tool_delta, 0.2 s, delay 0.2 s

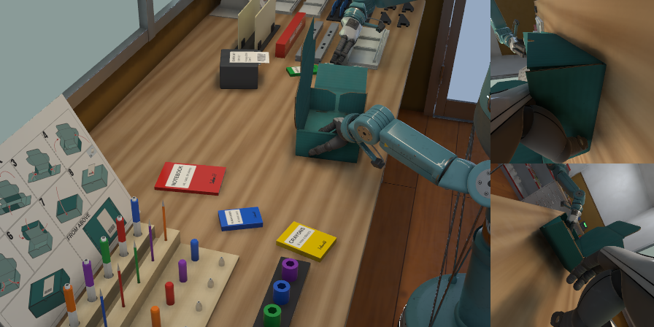R 275 822 1785, -40 88 -26, -20 -36 -91, 46, tips 15 16 124, 21 78 125, 4 77 125. L 175 855 1370, -72 67 16, -21 0 -98, 4, tips 15 -32 124, 20 -51 125, 5 -52 125. Base. Camera 879, 0 55 84, 100 -1 0

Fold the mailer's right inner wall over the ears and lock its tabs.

R506499520500500500501t500500500i500499500m500500500 L508502508500496501496t502481493i500512494m500507497 B500500500
